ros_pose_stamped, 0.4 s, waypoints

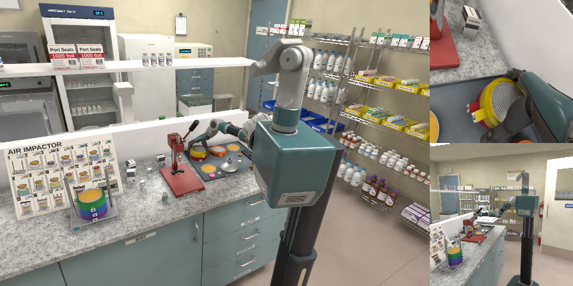R 208 -723 42, -2 2 -100, 87 -50 -2, 96, tips 20 -15 121, 26 117 115, 2 118 116, -18 118 113, -30 122 87. Base. Camera 370 620 789, -17 -88 -45, -99 16 5
pose: {position: {x: 0.2079, y: -0.7233, z: 0.0424}, orientation: {x: -0.865, y: -0.502, z: 0.002, w: 0.013}}
gripper: {position: 0.0960}
thumb: {thumb_x: 0.0195, thumb_y: -0.0153, thumb_z: 0.1212}
index: {index_x: 0.0264, index_y: 0.1173, index_z: 0.1153}
middle: {middle_x: 0.0022, middle_y: 0.1182, middle_z: 0.1156}
ring: {ring_x: -0.0175, ring_y: 0.1177, ring_z: 0.1131}
little: {little_x: -0.0304, little_y: 0.1220, little_z: 0.0872}
base: {forward: 0.0000, left: 0.0000, turn_left: 0.000}

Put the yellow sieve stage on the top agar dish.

gripper: {position: 0.0890}
thumb: {thumb_x: 0.0150, thumb_y: 0.0039, thumb_z: 0.1262}
index: {index_x: 0.0298, index_y: 0.1094, index_z: 0.1179}
middle: {middle_x: 0.0045, middle_y: 0.1118, middle_z: 0.1175}
ring: {ring_x: -0.0203, ring_y: 0.1100, ring_z: 0.1164}
little: {little_x: -0.0300, little_y: 0.1223, little_z: 0.0872}
base: {forward: -0.0001, left: -0.0002, turn_left: 0.001}
